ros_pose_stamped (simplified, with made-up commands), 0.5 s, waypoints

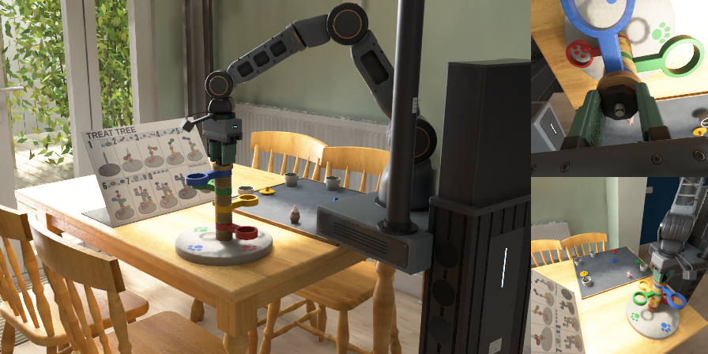R 381 342 247, 0 0 -100, 99 15 0, 35. Base. Camera -903 1136 592, 78 -57 -25, -59 -81 0
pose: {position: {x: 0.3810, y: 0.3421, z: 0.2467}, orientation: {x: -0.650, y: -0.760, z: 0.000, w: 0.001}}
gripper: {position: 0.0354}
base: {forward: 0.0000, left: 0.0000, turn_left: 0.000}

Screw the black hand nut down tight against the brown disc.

pose: {position: {x: 0.3818, y: 0.3421, z: 0.2468}, orientation: {x: -0.833, y: -0.553, z: -0.001, w: -0.003}}
gripper: {position: 0.0494}
base: {forward: 0.0001, left: 0.0000, turn_left: 0.000}
